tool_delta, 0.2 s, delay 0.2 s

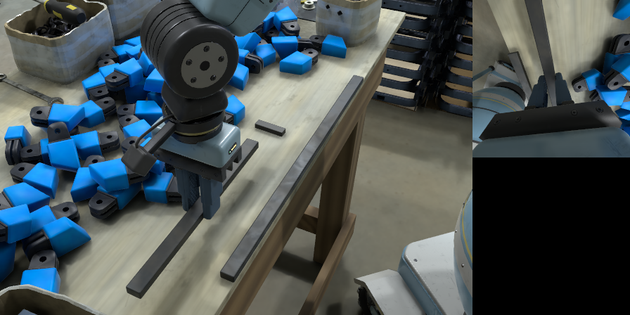R -54 489 487, 0 100 0, -88 0 47, 20. Camera 541, -1 65 76, 100 2 0

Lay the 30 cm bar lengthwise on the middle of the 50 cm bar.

R407467495500500500480
